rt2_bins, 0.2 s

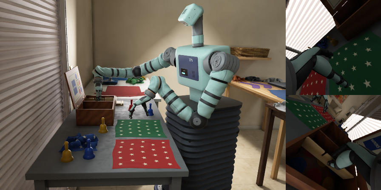R 533 -368 85, -1 8 -100, 40 91 7, 0, tips 12 31 104, 18 43 105, 4 44 105. L 405 -2 80, 0 0 -100, -100 0 0, 81, tips 13 10 103, 18 -89 104, 3 -89 105. Base. Camera 874 1062 478, -40 -88 -24, -91 41 3

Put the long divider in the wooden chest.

0 128 128 126 128 128 128 255 128 128 128 128 128 128 128 127 127 128 128 128 128 128 128 0 128 128 128 128 128 128 128 128 128 128 128 128
